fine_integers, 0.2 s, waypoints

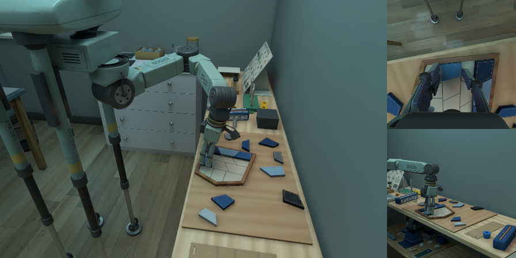R 565 -8 44, -16 2 -99, 14 99 0, 51. Base. Camera 655 -728 608, -17 83 -53, 98 20 0
56506,-796,4448,-2025,-29727,-151,5063,0,0,0

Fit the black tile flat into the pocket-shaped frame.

57757,-1312,5721,-4112,-29662,-6,5860,-19,24,1
